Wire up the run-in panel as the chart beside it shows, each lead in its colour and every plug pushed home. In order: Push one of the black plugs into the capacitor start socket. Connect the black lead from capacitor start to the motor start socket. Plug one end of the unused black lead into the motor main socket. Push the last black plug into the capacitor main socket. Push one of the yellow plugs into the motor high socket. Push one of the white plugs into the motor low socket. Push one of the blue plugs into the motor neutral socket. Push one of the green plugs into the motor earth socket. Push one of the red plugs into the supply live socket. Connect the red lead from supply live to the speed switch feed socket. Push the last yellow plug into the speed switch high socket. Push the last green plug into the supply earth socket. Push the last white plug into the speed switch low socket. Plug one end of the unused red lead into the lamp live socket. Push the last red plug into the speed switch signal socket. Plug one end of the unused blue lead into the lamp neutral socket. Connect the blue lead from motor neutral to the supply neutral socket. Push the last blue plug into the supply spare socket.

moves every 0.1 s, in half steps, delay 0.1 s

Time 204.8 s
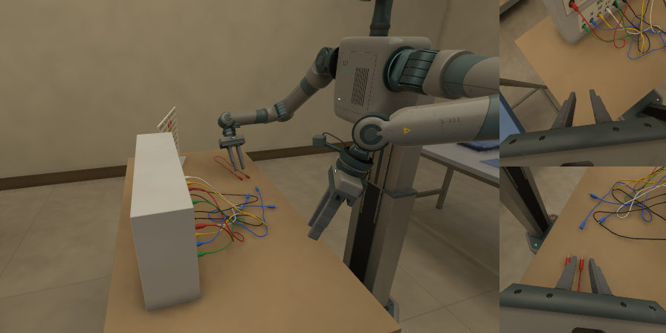C523 R489649583529581449414500450030e547588651 L538602392466594507520500598034e638516361

R504558499
R503546500e502522479
R501528501
hold
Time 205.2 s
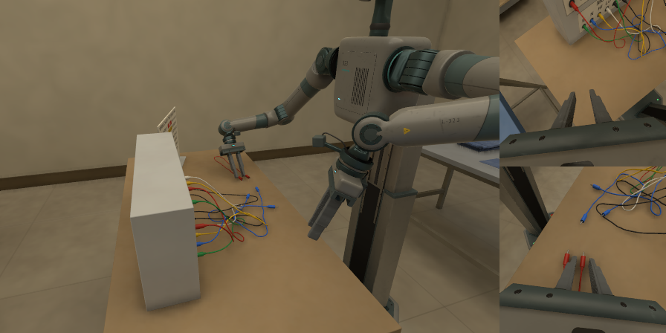C523 R489658583530581449414500449030e547591648 L538602392466594507520500598034e638516361

hold
R501500501501498501470
hold
R500502500
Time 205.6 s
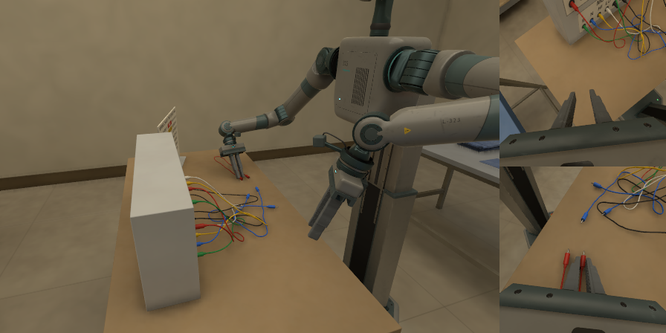C523 R489659583530581450414500449012e548592647 L538602392466594507520500598034e638516361

R500502500500500500500
hold
hold
R501476501
R500448497500502500500
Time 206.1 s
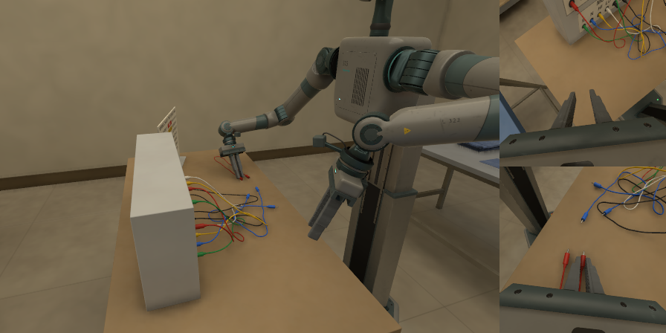C523 R489659583530581450414500449012e547592647 L538602392466594507520500598034e638516361

R495416489500512500500
R492402474500522500500
R488414462499534499500
R483434453499542499500
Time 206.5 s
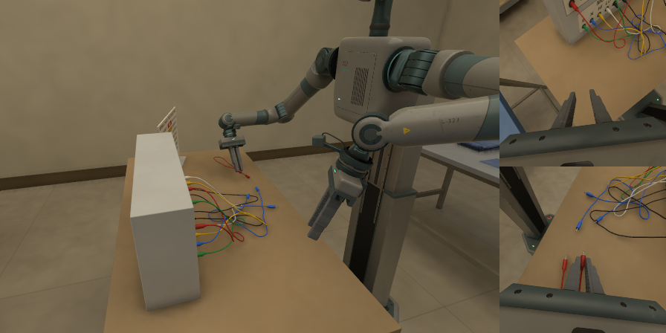C523 R488647580525582448411500455012e548589651 L538602392467594507520500598034e638516361

R479452449499546499500
R477460447497548500500
R477462447499548501500e520526484
R477464447499548501500
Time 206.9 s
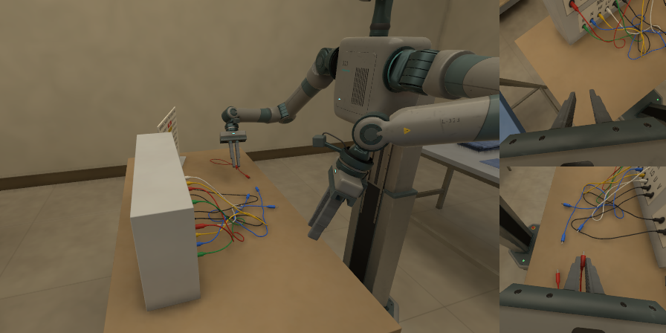C523 R484639572512581443402500480012e550590651 L538602392466594507520500598034e638516361

R477462447499548501500
R477464447499550499500
R476464448500550500500
R476464448500550500500
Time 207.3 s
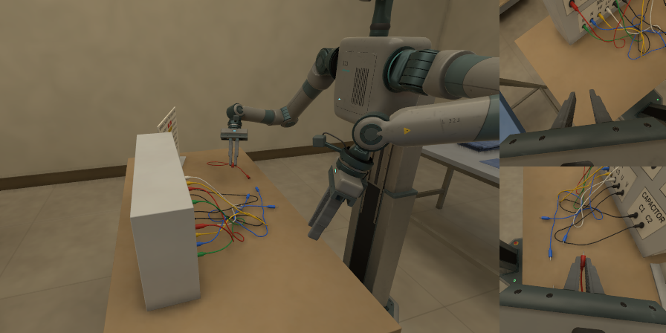C523 R480633563496581442400500507012e553594648 L538602392466594507520500598034e638516361

R476462451499548501500
R476462451499548501500
R476462451499548501500
R477462453500548500500
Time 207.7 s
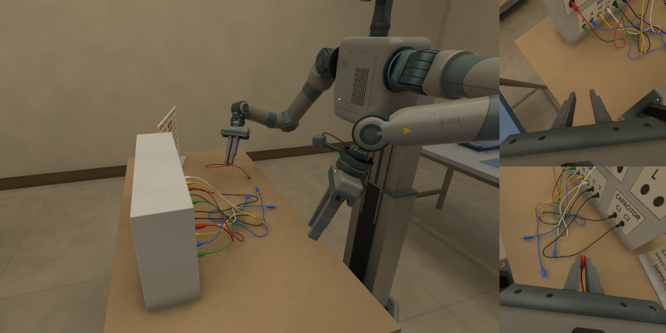C523 R476627555480581445406500534012e553599642 L538602392466594507520500598034e638516361

R479464451500550500500e483542425
R477462453500550500500e481542416
R479462454499550501500
R477462456499548501500
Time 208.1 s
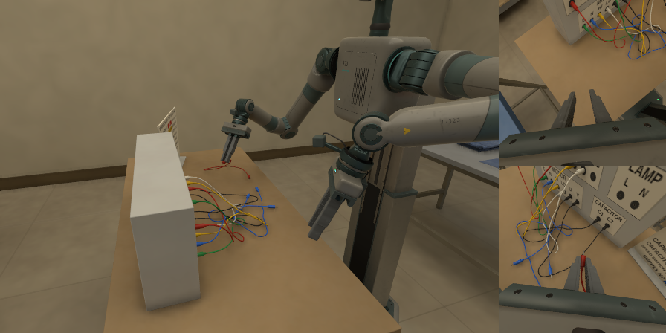C523 R472622547466581453419500559012e551606631 L538602392466594507520500598034e638516361

R478464457500548500500
R477464456500548500500
R479462454500550500500
R476462454500550500500
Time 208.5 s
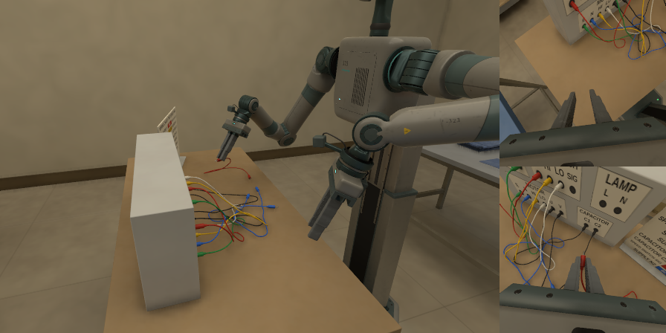C523 R468616539454581464438500578012e546611616 L538602392466594507520500598034e638516361

R464464451500548500500
R448468448500546500500
R423480449500536500500
R404492451499524501500
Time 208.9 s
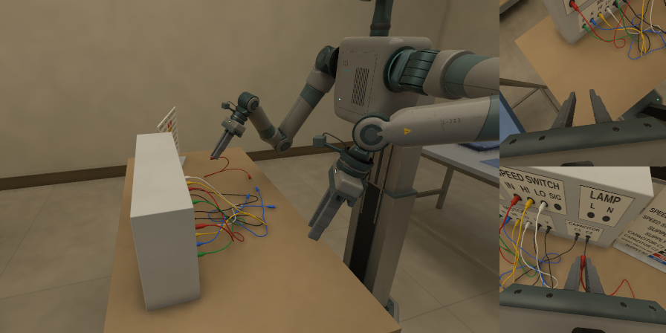C523 R461611531447582478461500592012e539612597 L538602392466594507520500598034e638516361

R394502458
R395506465499506501500
R409506471
R428504477
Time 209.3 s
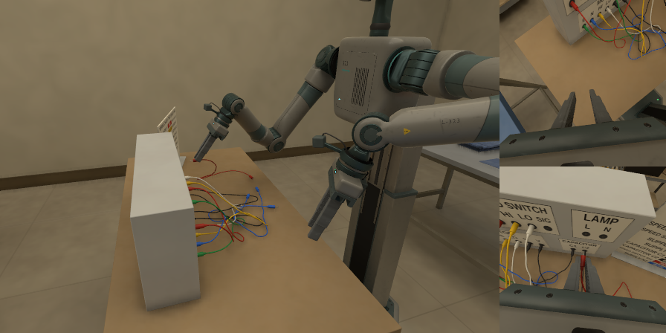C523 R445611523445582482469500595012e529608585 L538602392467594507520500598034e638516361

R455500488
hold
R493498501
hold
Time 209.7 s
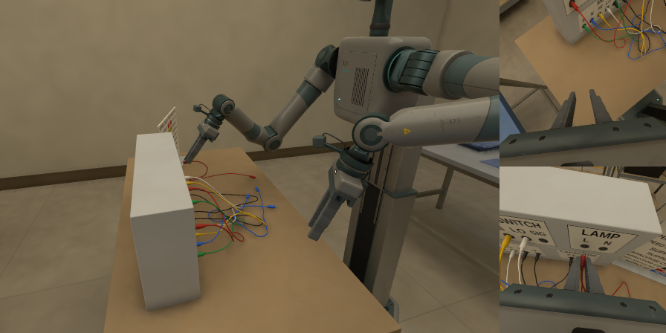C523 R437611521445581482469500595012e525605582 L538602392466594507520500598034e638516361

hold
hold
hold
R496498501
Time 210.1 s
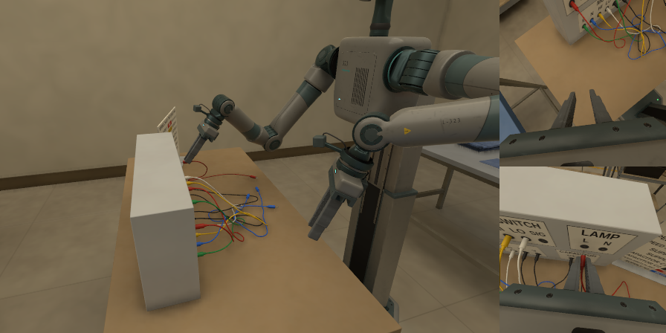C523 R437611521445581482469500595012e525605582 L538602392466594507520500598034e638516361

R492496500
R487496498
R486498497
R486498497
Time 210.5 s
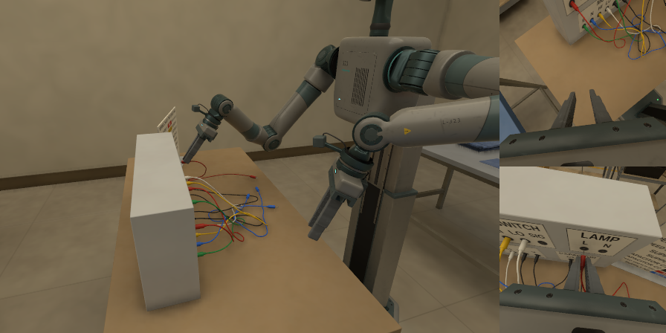C523 R435611520445581482469500595012e524604581 L538602392466594507520500598034e638516361

R486498497
R490498498
hold
hold
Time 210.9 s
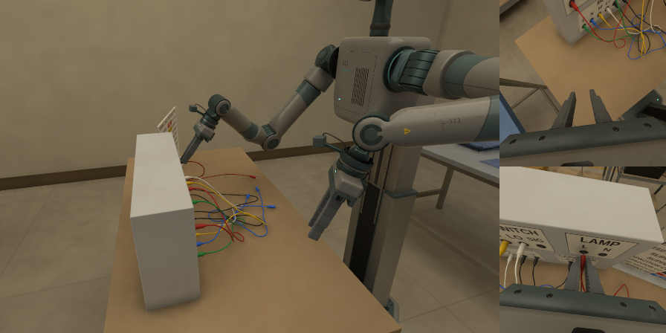C523 R433611520445581482469500595012e522603580 L538602392466594507520500598034e638516361

hold
R490498498
R483498497
R478498494
R478498494
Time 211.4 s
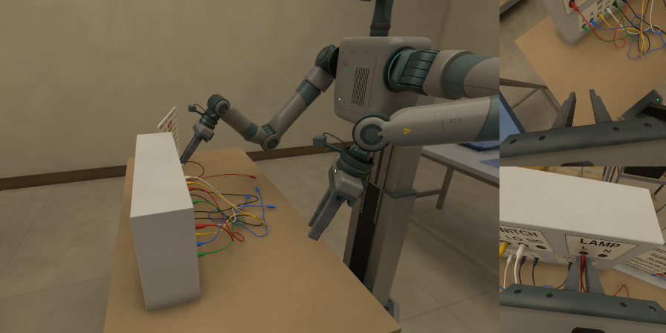C523 R432611519445582482469500595012e522603580 L538602392466594507520500598034e638516361

R479498495
R486498497
R494498500
R500498503
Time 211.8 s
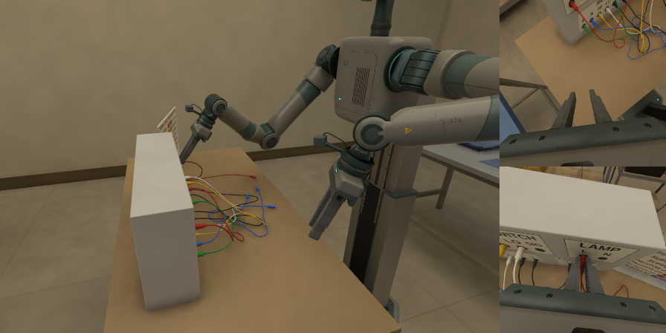C523 R431611519446582482469500595012e520602579 L539602392466594507520500598034e638516361

R503498503
hold
hold
hold
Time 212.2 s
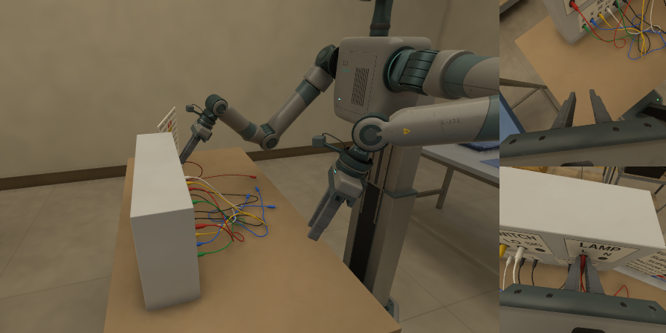C523 R431611519445582482469500595012e521602579 L538602392467594507520500598034e638516361

R501498501499500501514
hold
hold
hold
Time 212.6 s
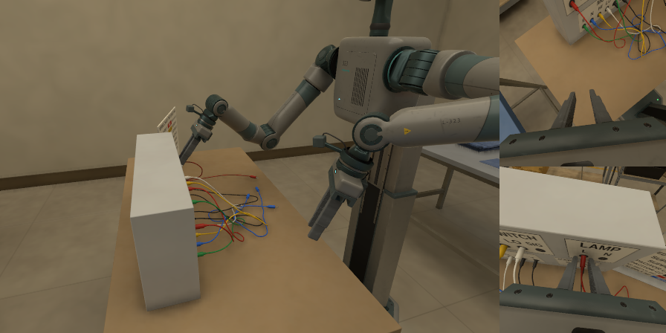C523 R431611519445581482469500595026e521602579 L538602392466594507520500598034e638516361

R506496506
R522482512
R545466518
R580456529
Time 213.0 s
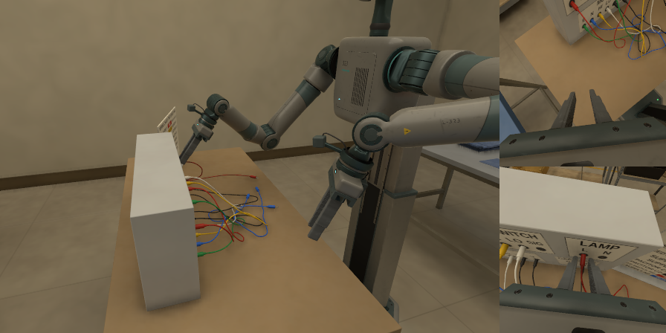C523 R432610519445581482469500595026e521603580 L538602392466594507520500598034e638516361

R608458538500498500500
R623468548500490500500
R625478555501480499508
R600496556501468499500
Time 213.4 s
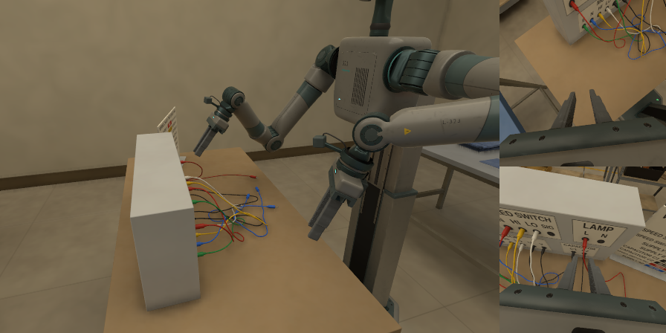C523 R449604525445581480466500594026e527606584 L538602392466594507520499598034e638516361

R574510551501458499500
R550522547501452499500
R539526543501450499500
R534526542499448499500
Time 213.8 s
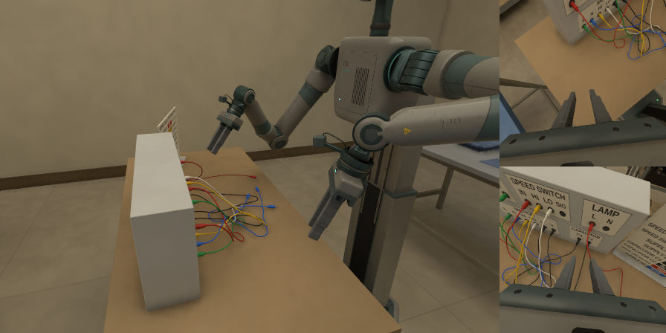C523 R461605533451581469446499584034e534609598 L538602392466594507520500598034e638516361

R534526542499448499500
R533526543499448499500
R534526545500450500500
R533526543500450500500
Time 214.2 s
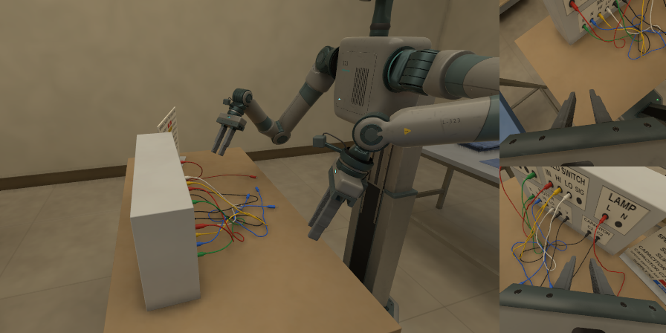C523 R466610539462581456424500565034e539608614 L538602392466594507520500598034e638516361

R534526545500450500500e522478573
R534526545500448500500
R534526545500448500500
R534526545500448500500
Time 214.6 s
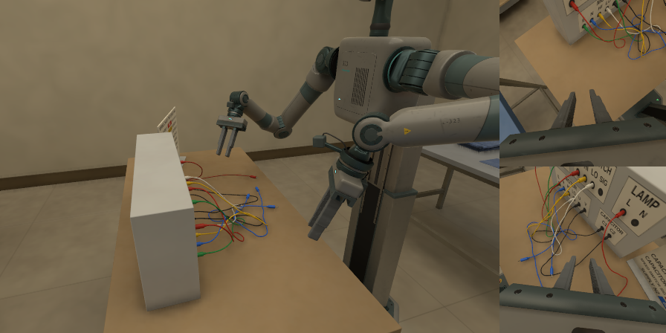C523 R471615546476582447409500540034e543604627 L538602392466594507520500598034e638516361

R534526545499450499500
R536526546499450499500
R534526548500450500500
R534526548500450500500e499476534
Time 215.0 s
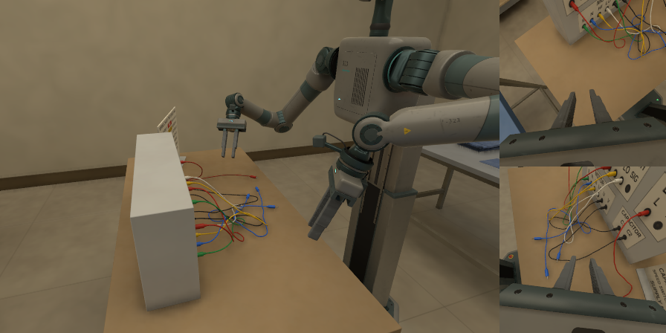C523 R477619553493581442401500513034e545599637 L538602392466594507520500598034e638516361

R537526548500450500500e498478527
R537526548500448500500
R536526549500448500500
R534526550500448500500
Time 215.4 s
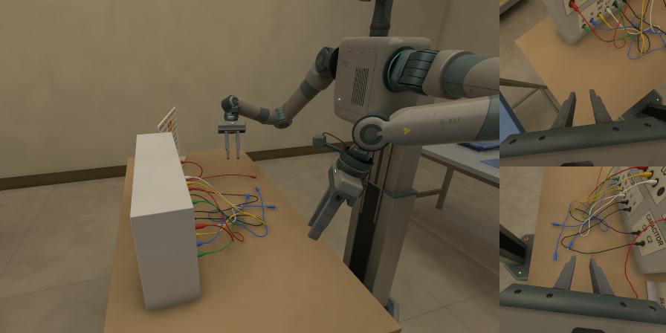C523 R482624561509582443401500484034e545595643 L538602392466594507520500598034e638516361

R534528550500450500500
R534526550500450500500
R534526550500450500500e480470519
R535526552500448500500e474460525
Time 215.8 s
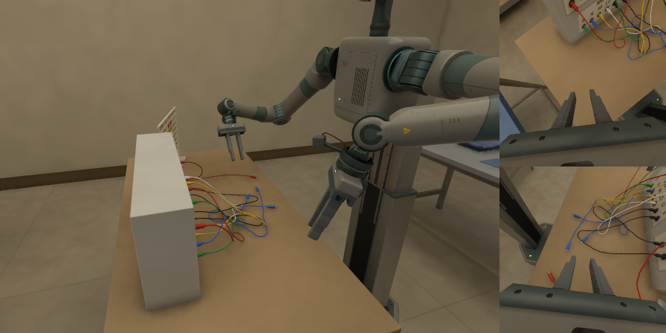C523 R488628569525581448410500456034e543591646 L538602392466594507520500598034e638516361

R534526553500448500500e474460522
R534528553500450500500e471454525
R534526553500450500500e473456521
R533526555500450500500e468452522
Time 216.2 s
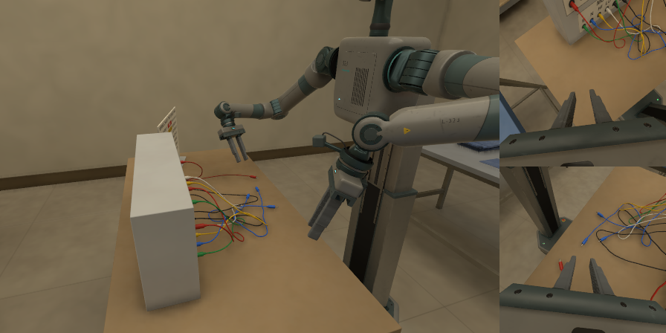C523 R493633577539581457426500432034e539584650 L538602392466594507520500598034e638516361

R533526555501450501500e473460515
R534530553501450501500e476468509
R536534549500452500500e477470508
R537542536500462500500e487484504
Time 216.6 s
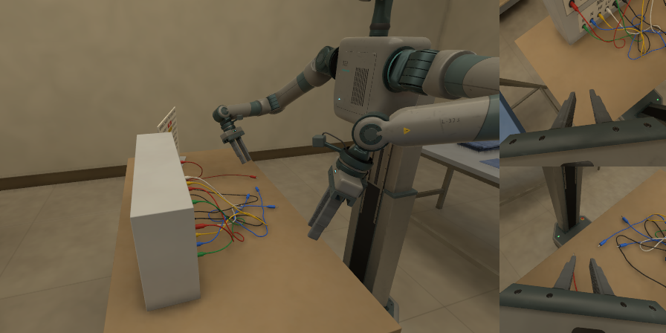C523 R498638585550582470448500414034e535577653 L538602392466594507520500598034e638516361

R535546519500476500500e497498500
R528536506
hold
R508508500
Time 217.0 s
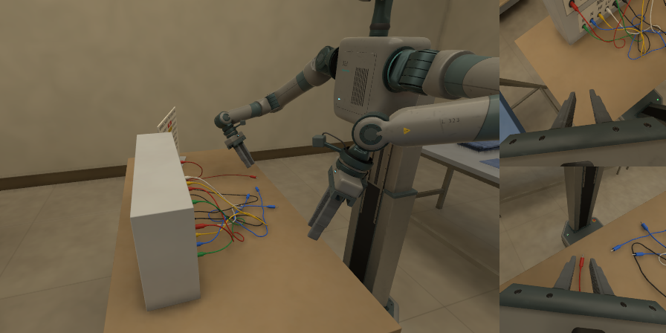C523 R503644588554581477461500408034e534576654 L538602392466594507520500598034e638516361

hold
hold
hold
hold
R506518497500502500496
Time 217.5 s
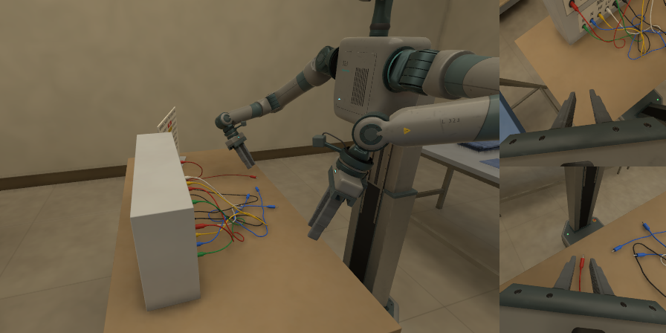C523 R504645588553581477461500408034e535576654 L538602392466594507520500598034e638516361

R510538496500504500500
R514558495500506500500
R513564493500508500500
R510558496
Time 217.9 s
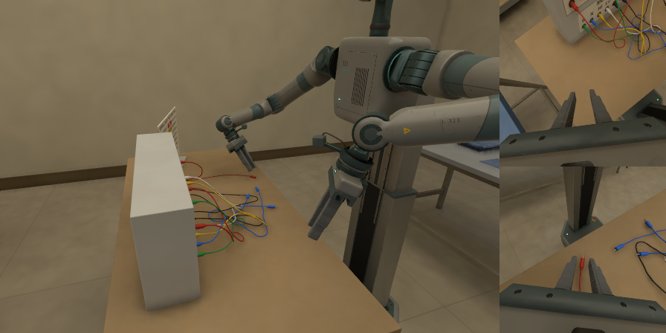C523 R505650588553581476459500409030e536578653 L538602392466594507520500598034e638516361

R507546499
R504528499
hold
hold
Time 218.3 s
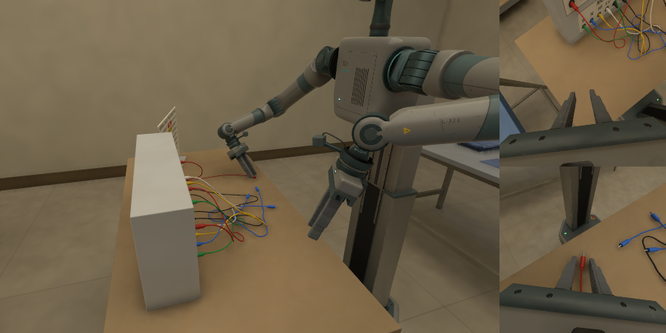C523 R506658587553581475457500410030e538582651 L538602392466594507520500598034e638516361

R501500501501500501470
hold
hold
hold
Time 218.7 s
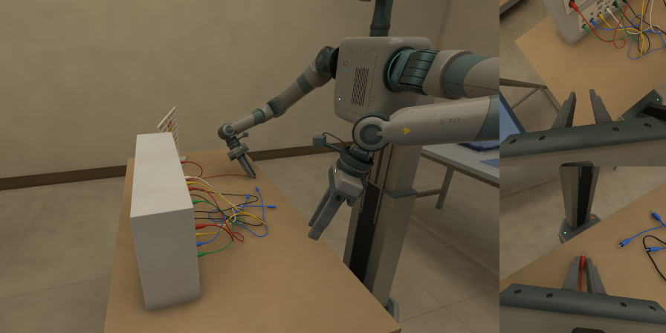C523 R506659587552582475457500410011e537582651 L538602392466594507520500598034e638516361

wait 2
R501474501
R500446500499502501500
R495418486499512501500
R491408470497522500500
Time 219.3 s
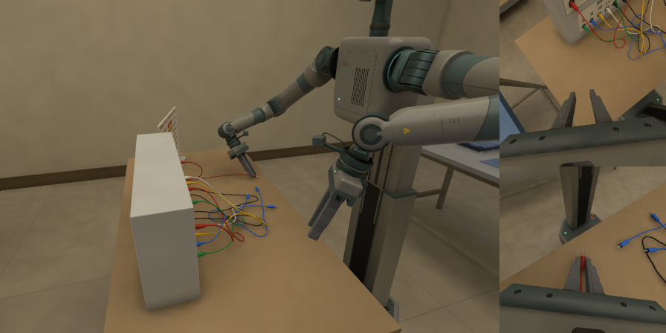C523 R506656587552582475457500410012e537580653 L538602392467594507520500598034e638516361

R488422453499534499500
R483442442499542499500
R482460437499548499500
R479468434499550499500
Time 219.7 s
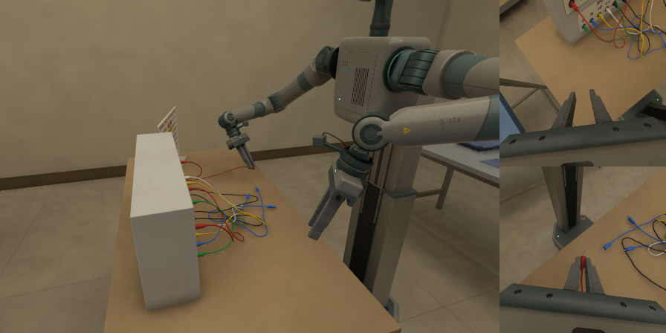C523 R504643581547582467443500418012e538577656 L538602392466594507520500598034e638516361

R479470434499550499500
R478470436497550500500
R478472436499550501500
R478472436499550501500
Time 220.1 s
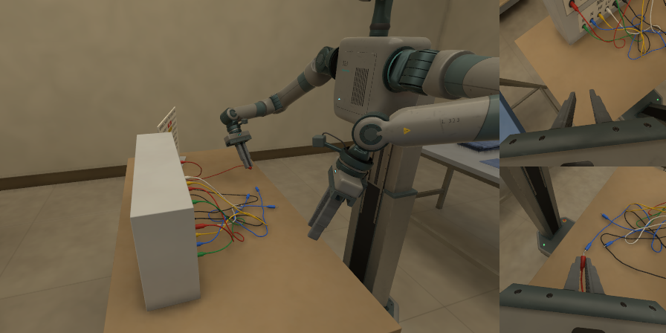C523 R500638570537582455422500437012e539578656 L538602392466594507520500598034e638516361

R478472436500550500500
R476470437500550500500
R476470437499548499500
R477470439497548500500
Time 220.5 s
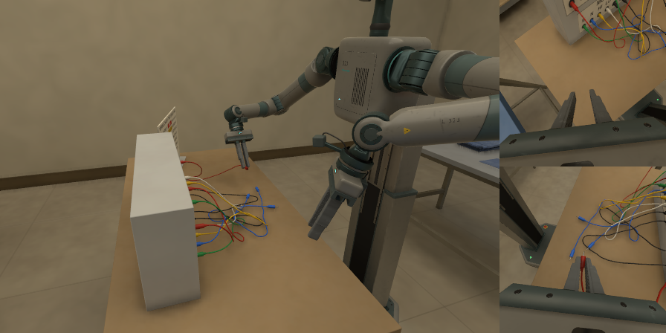C523 R496634559522582447408500461012e541580655 L538602392466594507520500598034e638516361

R476472440499550501500
R476470440499550501500
R476470440499550501500e502538465
R476470440499550501500e500544456
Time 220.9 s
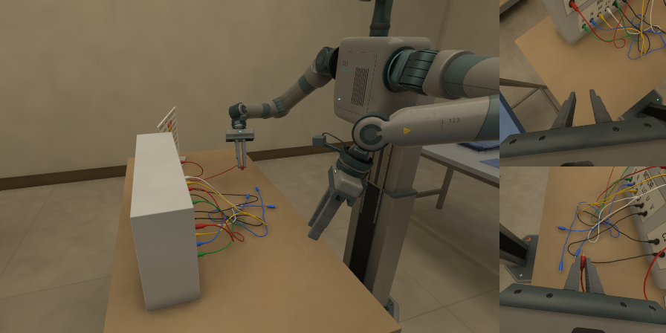C523 R492630549507582443401500488012e542583653 L538602392466594507520500598034e638516361

R476472443500550500500e498548449
R476472443500550500500
R476470443499550501500
R476470443499550501500
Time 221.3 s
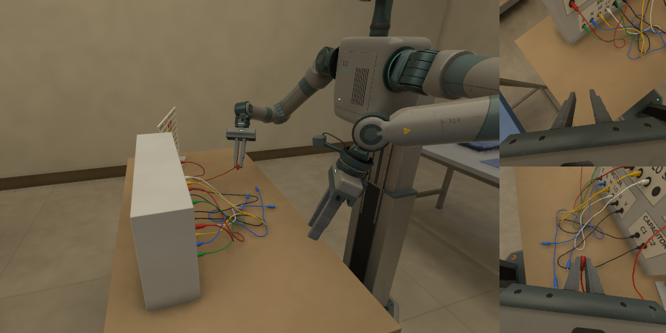C523 R487625539491582443401500516012e541591645 L538602392466594507520500598034e638516361

R476470443499550501500
R476470446500550500500
R476470446500550500500
R476470446500548500500
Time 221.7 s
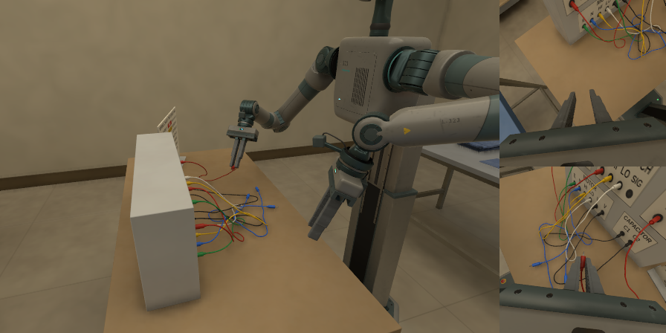C523 R483621530475582448410500543012e540599633 L538602392466594507520500598034e638516361

R477472447500550500500
R477472447500550500500
R477470447499550501500
R479470449499550501500
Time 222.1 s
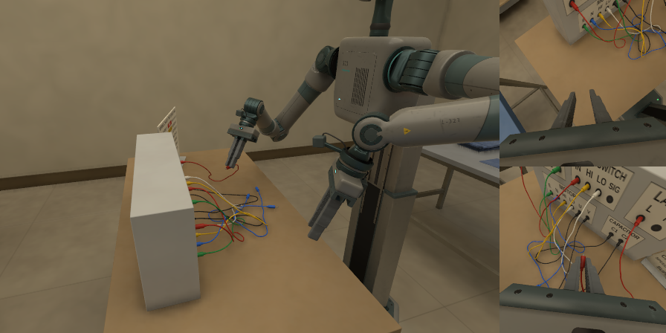C523 R479617521462582457425500566012e536606615 L538602392467594507520500598034e638516361

R479470449500550500500
R476470448500550500500
R463472444500548500500
R446476441501546501500
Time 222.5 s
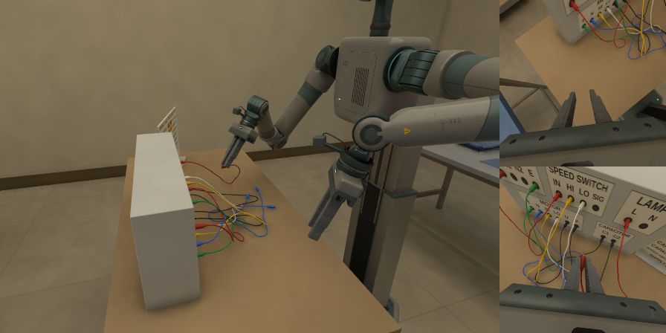C523 R475612512451582469446500584012e533609595 L538602392466594507520500598034e638516361

R424486443501536501500
R405496447500524500500
R395504456499512501500
R393508463499506501500
